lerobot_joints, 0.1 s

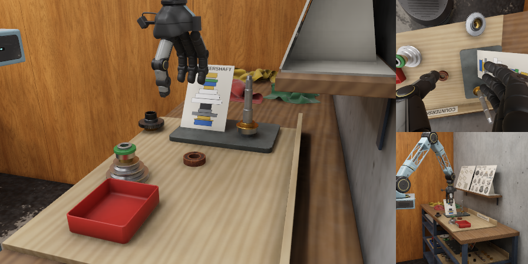R joints -29 32 9 114 -6 33 -46, 541 367 179, 1 4 -100, 5 100 4, 98, tips 0 -64 176, 30 57 178, 0 58 178, -30 57 178. Torso joints 649. Camera 959 -362 373, -42 83 -37, 90 45 -2
{"j1.pos": -29.1, "j2.pos": 32.1, "j3.pos": 9.2, "j4.pos": 113.6, "j5.pos": -5.8, "j6.pos": 33.1, "j7.pos": -45.6, "grip.pos": 65, "thumb_x.pos": 0.0, "thumb_y.pos": -63.6, "thumb_z.pos": 176.1, "index_x.pos": 30.3, "index_y.pos": 56.9, "index_z.pos": 178.0, "middle_x.pos": 0.0, "middle_y.pos": 58.1, "middle_z.pos": 178.3, "ring_x.pos": -30.3, "ring_y.pos": 57.1, "ring_z.pos": 178.0, "t1.pos": 648.5}

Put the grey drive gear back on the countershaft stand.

{"j1.pos": -32.7, "j2.pos": 31.9, "j3.pos": 8.7, "j4.pos": 118.9, "j5.pos": -6.0, "j6.pos": 28.0, "j7.pos": -41.0, "grip.pos": 63, "thumb_x.pos": 0.0, "thumb_y.pos": -61.8, "thumb_z.pos": 175.6, "index_x.pos": 30.3, "index_y.pos": 55.8, "index_z.pos": 178.0, "middle_x.pos": 0.0, "middle_y.pos": 55.9, "middle_z.pos": 178.3, "ring_x.pos": -30.3, "ring_y.pos": 55.9, "ring_z.pos": 178.0, "t1.pos": 648.5}
